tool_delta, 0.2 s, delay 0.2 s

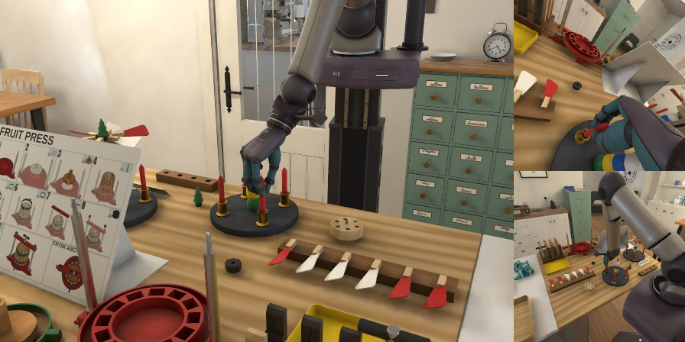R 2 428 985, -2 100 -1, -80 -2 -60, 3, tips 15 38 124, 24 55 125, 6 57 125, -10 43 56, -22 42 51. Base. Camera 537, -1 36 93, 100 3 0

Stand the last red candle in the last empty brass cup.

R501499516500500500497t502517493i498492497m500490495r500500500l501500500
